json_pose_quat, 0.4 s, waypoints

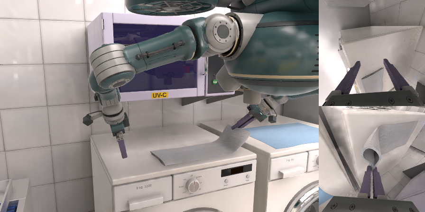R 398 -180 80, 50 55 -67, 0 78 63, 5. L 341 348 90, 45 -24 -86, 88 0 47, 71. Camera -519 545 394, 91 -36 -18, -37 -93 -1
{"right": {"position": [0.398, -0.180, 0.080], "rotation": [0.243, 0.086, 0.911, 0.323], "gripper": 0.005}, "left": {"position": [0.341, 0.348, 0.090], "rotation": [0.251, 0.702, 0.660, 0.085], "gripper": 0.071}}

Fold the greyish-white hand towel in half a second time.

{"right": {"position": [0.390, -0.119, 0.145], "rotation": [0.250, 0.061, 0.938, 0.230], "gripper": 0.000}, "left": {"position": [0.340, 0.348, 0.090]}}
